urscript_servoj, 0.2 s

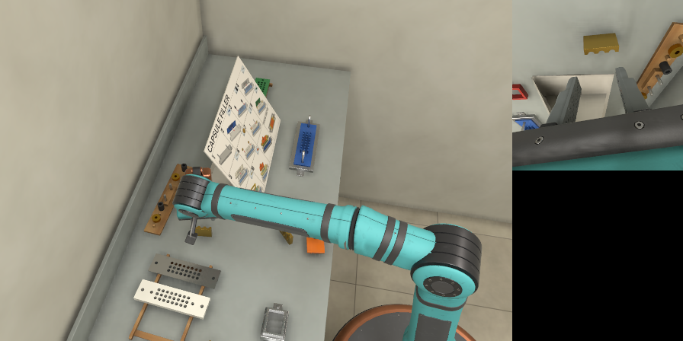R joints 24 5 96 -20 72 70, 647 -347 114, 0 -36 -93, 100 1 0, 45. Base. Camera 550 378 1185, -4 -64 -77, -100 6 1
servoj([0.4262, 0.0825, 1.6686, -0.3567, 1.2485, 1.2246])
rq_move(150)
set_base([0.000, 0.000, 0.0000])

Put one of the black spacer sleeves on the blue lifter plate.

servoj([0.4450, 0.1957, 1.5345, -0.3391, 1.2346, 1.1407])
rq_move(169)
set_base([0.000, 0.000, 0.0002])
